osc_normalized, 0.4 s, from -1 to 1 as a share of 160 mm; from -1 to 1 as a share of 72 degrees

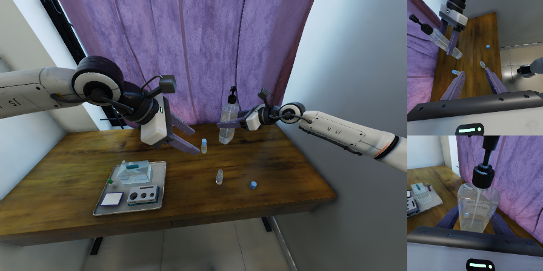R 639 -159 249, 61 62 -50, 71 -70 0, 78. L 454 -5 316, 25 -53 -81, -97 -14 -21, 62. Base. Head -6 42. Camera 153 -9 607, 74 -8 -67, -10 -99 0

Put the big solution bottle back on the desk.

[0.403, -0.376, 0.239, 0.003, -0.004, -0.126, -0.14, 0.040, -0.384, -0.136, -0.327, 0.031, 0.214, 0.03, 0.000, 0.000, 0.000, 0.000, 0.000]
